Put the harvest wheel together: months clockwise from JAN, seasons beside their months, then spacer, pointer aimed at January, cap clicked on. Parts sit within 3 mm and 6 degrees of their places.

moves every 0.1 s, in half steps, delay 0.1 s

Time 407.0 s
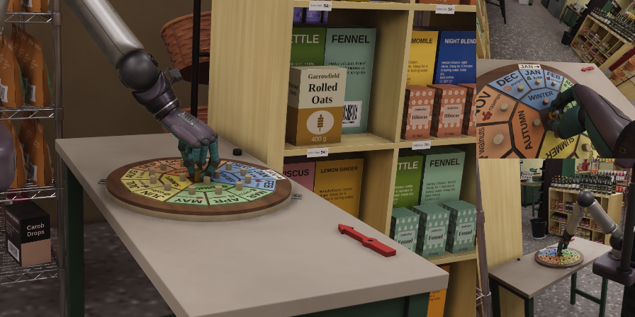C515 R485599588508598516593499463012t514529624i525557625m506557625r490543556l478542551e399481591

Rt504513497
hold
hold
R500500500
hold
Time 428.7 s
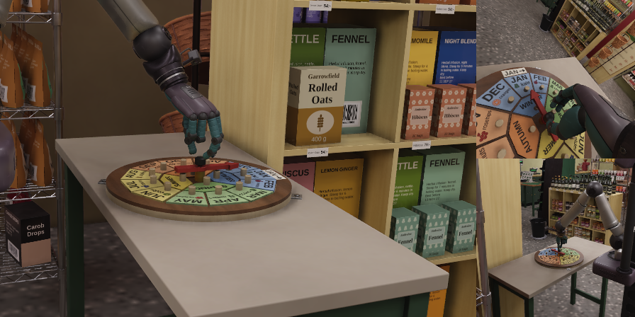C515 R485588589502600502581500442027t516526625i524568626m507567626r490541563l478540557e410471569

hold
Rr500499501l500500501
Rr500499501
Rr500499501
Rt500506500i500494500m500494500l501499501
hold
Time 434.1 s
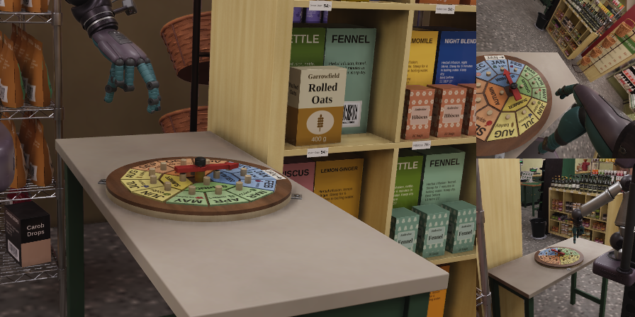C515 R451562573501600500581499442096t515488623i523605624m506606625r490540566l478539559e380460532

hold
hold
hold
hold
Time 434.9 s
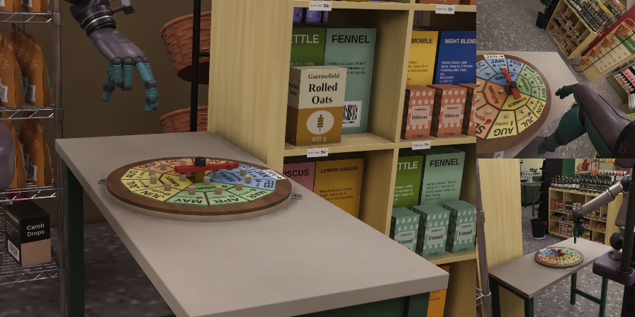C515 R451562573500600500581500442096t515488623i523605624m506606625r490540566l478539559e379460531

hold
hold
hold
hold
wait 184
done
